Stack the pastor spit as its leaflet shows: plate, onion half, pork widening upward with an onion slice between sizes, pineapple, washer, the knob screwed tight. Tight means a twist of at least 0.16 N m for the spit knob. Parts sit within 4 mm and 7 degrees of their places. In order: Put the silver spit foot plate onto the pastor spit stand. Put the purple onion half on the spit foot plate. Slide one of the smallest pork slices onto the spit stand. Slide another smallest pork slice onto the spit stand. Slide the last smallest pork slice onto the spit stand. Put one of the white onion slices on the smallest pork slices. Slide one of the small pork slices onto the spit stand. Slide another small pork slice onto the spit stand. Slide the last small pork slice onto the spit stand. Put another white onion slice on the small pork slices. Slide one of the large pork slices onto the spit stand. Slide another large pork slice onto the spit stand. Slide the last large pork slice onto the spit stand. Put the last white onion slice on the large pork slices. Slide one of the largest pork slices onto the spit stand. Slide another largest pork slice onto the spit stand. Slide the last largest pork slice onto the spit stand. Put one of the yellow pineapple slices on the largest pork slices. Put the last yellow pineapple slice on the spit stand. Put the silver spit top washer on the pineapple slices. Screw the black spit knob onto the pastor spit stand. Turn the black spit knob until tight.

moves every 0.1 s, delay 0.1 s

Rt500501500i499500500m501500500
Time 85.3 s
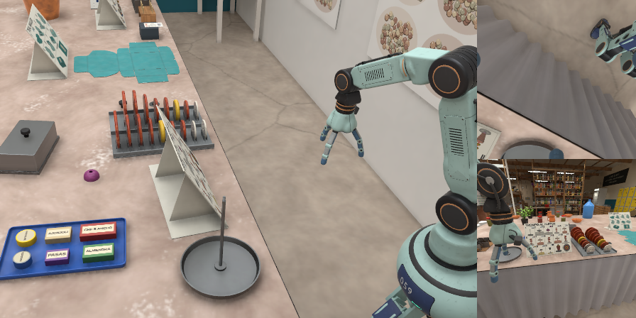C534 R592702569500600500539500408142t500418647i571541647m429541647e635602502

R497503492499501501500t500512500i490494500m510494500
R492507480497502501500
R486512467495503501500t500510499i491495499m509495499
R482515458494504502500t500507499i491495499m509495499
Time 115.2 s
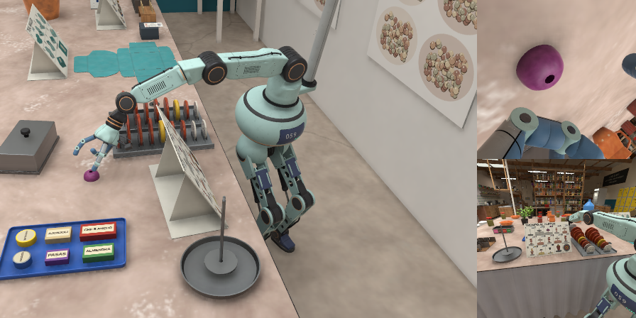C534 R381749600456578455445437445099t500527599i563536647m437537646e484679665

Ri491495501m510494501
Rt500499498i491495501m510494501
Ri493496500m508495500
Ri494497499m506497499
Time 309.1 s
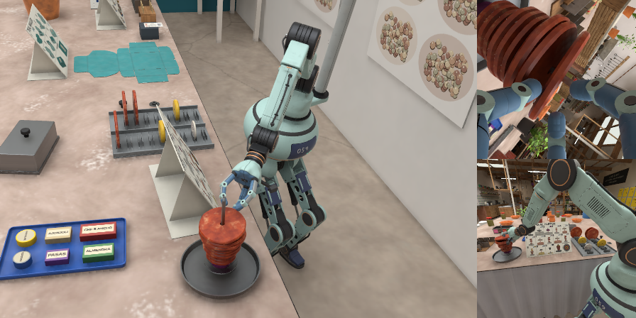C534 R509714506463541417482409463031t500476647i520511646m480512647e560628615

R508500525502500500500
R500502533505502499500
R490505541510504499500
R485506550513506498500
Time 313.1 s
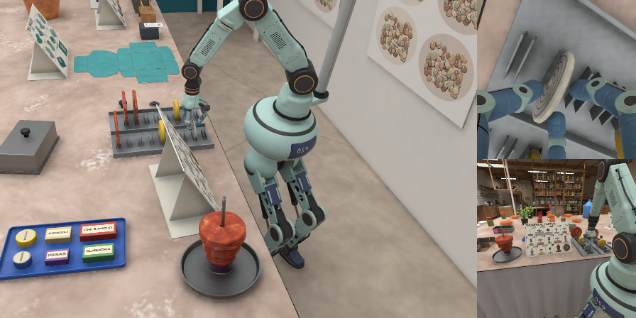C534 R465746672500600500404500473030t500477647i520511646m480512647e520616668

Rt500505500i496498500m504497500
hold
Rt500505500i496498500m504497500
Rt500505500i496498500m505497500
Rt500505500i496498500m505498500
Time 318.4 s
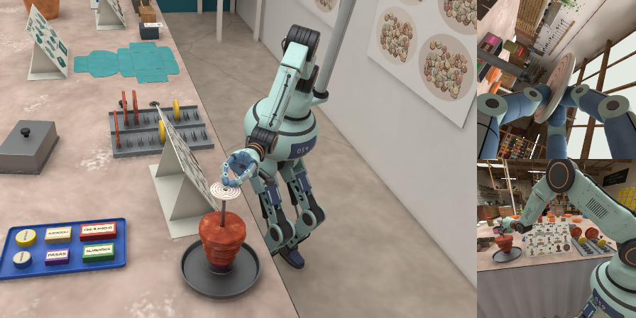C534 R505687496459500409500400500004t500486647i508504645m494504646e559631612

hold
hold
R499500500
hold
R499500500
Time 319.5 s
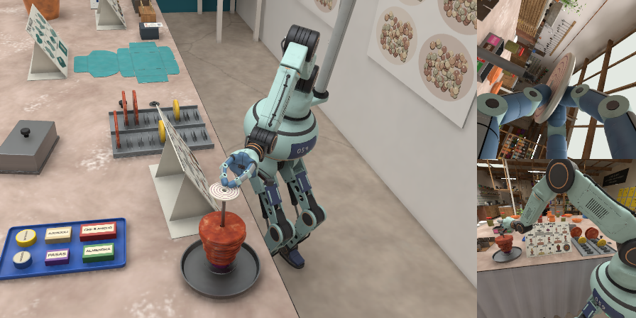C534 R504688496459501409499400499004t500486647i508504645m494504646e559631613

R500506501502500498500
R500506501502500498500
R500505501
R500505500
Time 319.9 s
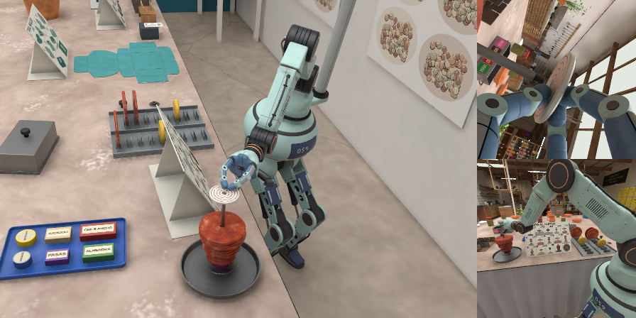C534 R504690497459504409497400497004t500486647i508504645m494504646e559630613

R500506500
R500506500
R500506500
R500505500
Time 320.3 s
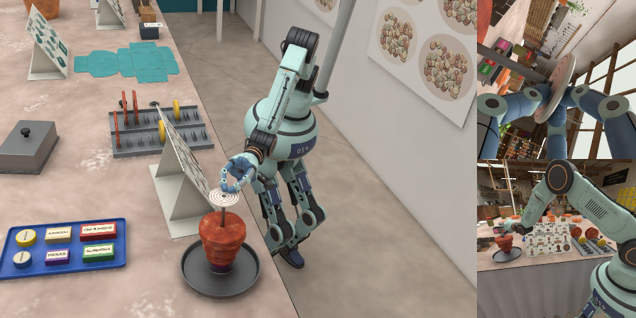C534 R504693497459505409497400496004t500486647i508504645m494504646e559632612

R500505500
R500506500
hold
R500502500
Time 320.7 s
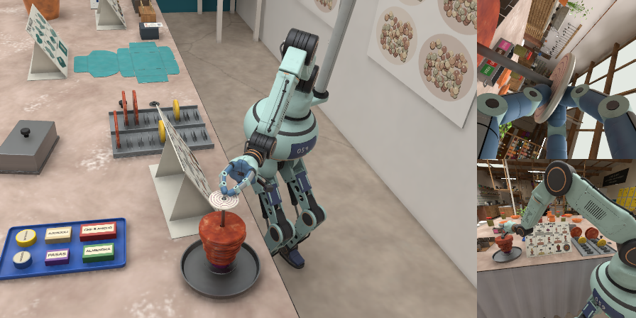C534 R504695497459504409497400496004t500486647i508504645m494504646e558633611

R500500500
hold
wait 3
R501500500
hold
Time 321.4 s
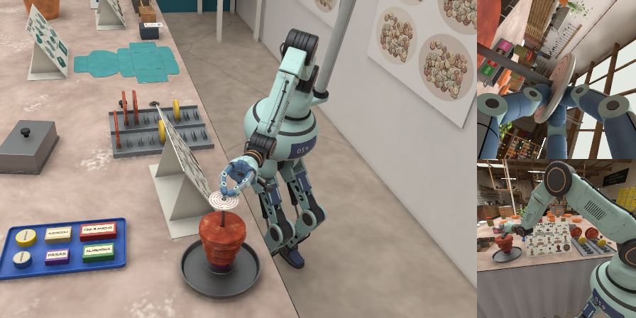C534 R505695496459504409497400496004t500486647i508504645m494504646e558633611

hold
R500502500501500500500
R500508500503500499500
R500515500504500498500
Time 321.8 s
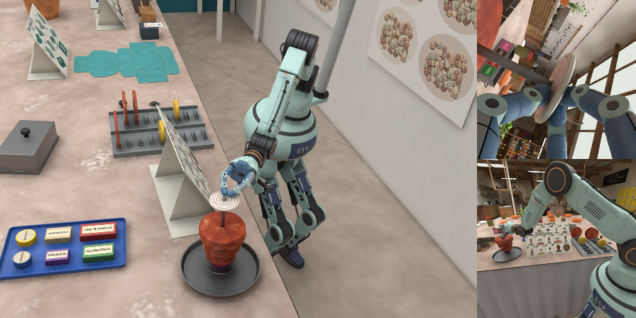C534 R505696496459506409497400495004t500486647i508504645m494504646e559633611

R499521500505500497500
R499523499506500497500
R499519500506500498500
R500514500504500498500
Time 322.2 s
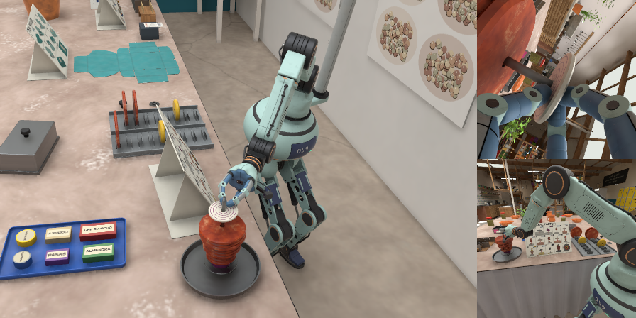C534 R504706496460516410492401486004t500486647i508504645m494504646e558636609

R500507500502500499500
hold
hold
hold
R500502499507500497500t500506497i499497499m502496498
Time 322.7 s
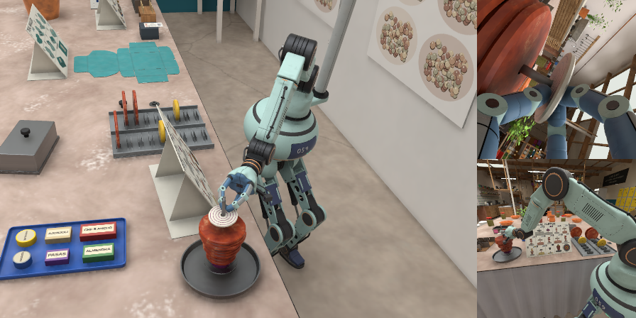C534 R504708496460518410491402485004t500486647i508504645m494504646e557637608

R500504499514499494500t500499500i499500500m501500500
R501503501516499493500t500498500i502501500m498501500
R501504503514500494500t500496500i504502500m496502500
R502502506509500496500t500491499i511506500m487507500
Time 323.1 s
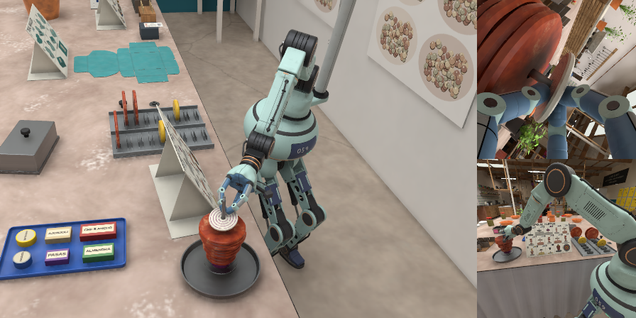C534 R505710496462534414485406469007t500484647i508505646m493505647e558633611

R504500508t500488499i512507501m486508500
R505500510t500493499m489506500
R506499512t500498500
R506499513t500501500
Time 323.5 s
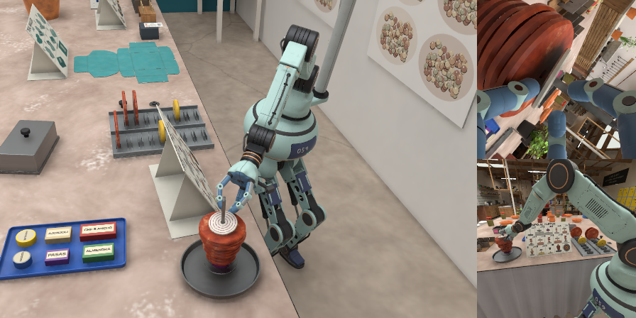C534 R506711500464542417481409462034t500473646i520511646m480512646e559629614

R506500513t500503500
R507500518
R507500524
R499499532504502500500
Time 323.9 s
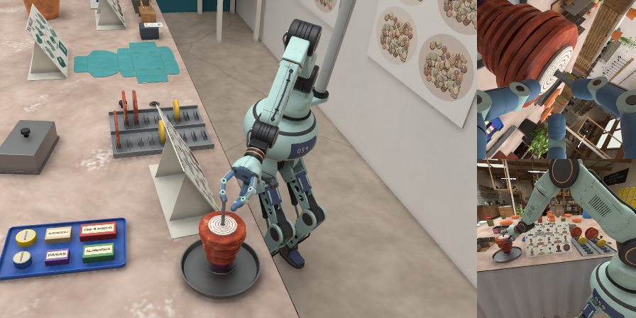C534 R509711506464542417481409462034t500475646i521512647m479513646e561626616

R489499538508504500500
R482500546511505500500
R479501553513506500500
R479500556513507499500
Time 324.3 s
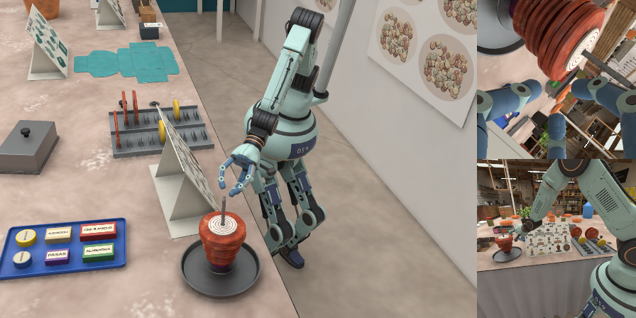C534 R506711523460550423479413454033t500476646i521512647m478513646e562618625

R479500555512507499500
R479500555512507499500
R478499556512507498500
R478499557512507498500
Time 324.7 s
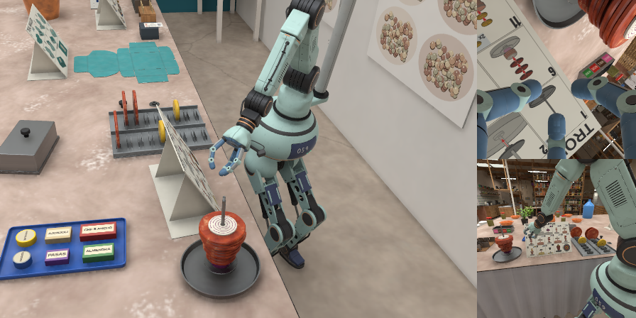C534 R497711548454563437473423442033t500476646i521512647m478513646e563610636

R478499557512507498500
R478498557512508497500
R477498558512508496500
R476498559512508496500
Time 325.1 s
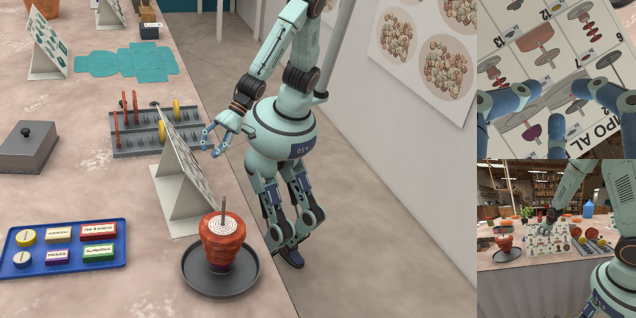C534 R488711576451575456463437432033t500476646i521512647m478513646e565604648

R476499559511509496500
R475499559510509495500
R475499559510509495500
R476499557510510494500
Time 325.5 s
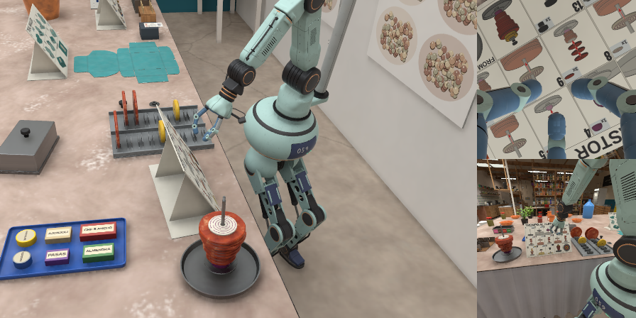C534 R480711599452583472452448429033t500476646i521512647m478513646e564602654

R475499556509510493500
R474500555508511493500
R472500554508511492500
R469500554507511492500
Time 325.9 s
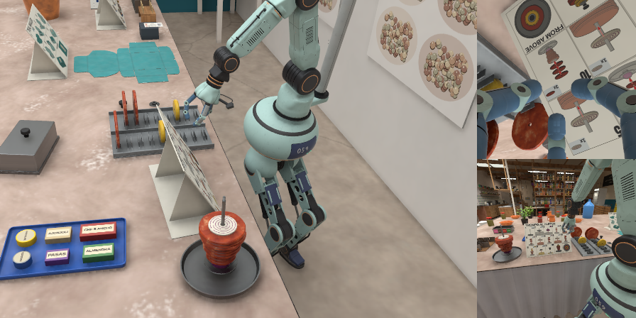C534 R470711624458590489438462432033t500476646i521512647m478513646e560601658

R467501551506511492500
R464501549505511491500
R461502549503511491500
R458504546501510492500
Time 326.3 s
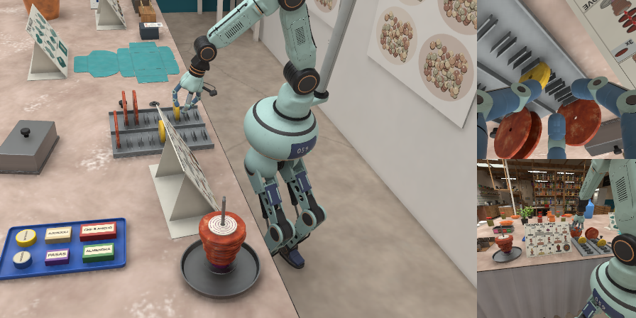C534 R457711647470595502423477440033t500476646i521512647m478513646e547603660

R456504544500509493500
R454505542500509494500
R453506539499508495500
R452507536497508497500
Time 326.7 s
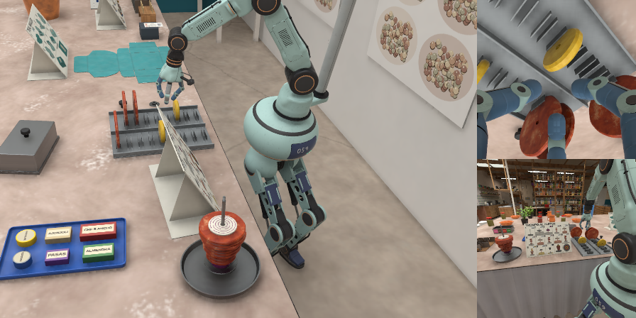C534 R439713667482598505413487452033t500476646i521512647m478513646e527611667

R451508536496508498500
R451508536496507500500
R452508535496507501500
R456507533496507502500
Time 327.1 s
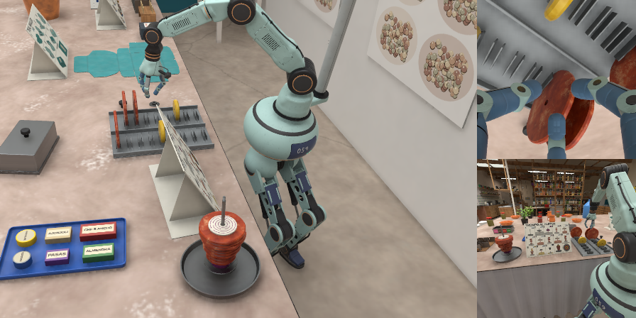C534 R416716686487599500408488464033t500476646i521512647m478513646e504629680

R464506529496506503500
R474504523497504503500
R483502516498503503500
R491501508
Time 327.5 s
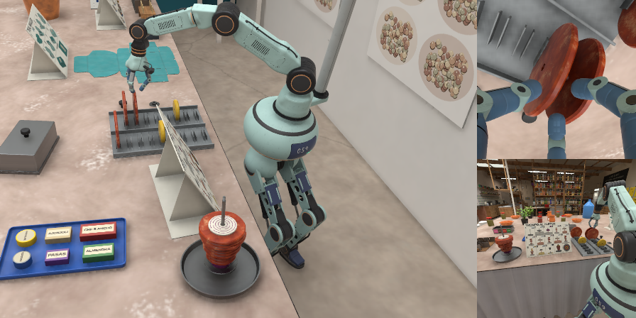C534 R403718697485599496405485471033t500476646i521512647m478513646e496639686

R497500502
hold
hold
R500508500499500500500
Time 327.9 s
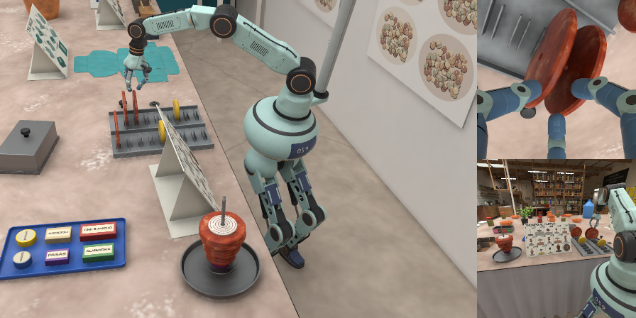C534 R400719699483598496405483473033t500476646i521512647m478513646e495641688

R500516500
R499521500
R499522500
R500519500
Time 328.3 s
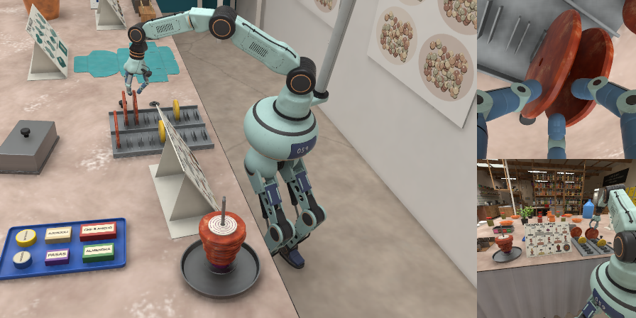C534 R400724699483598495405483473033t500476646i521512647m478513646e494643688

R500514500
R500507500
hold
hold
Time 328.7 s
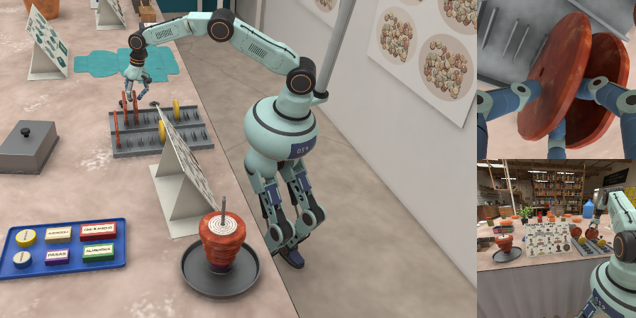C534 R400731699483598495405483473033t500476646i521512647m478513646e493645688

Rt500504500i496498500m503498500
hold
Rt500504500i496498500m504498500
Rt500504500i495498500m504498500
Rt500504500i496498500m504498500
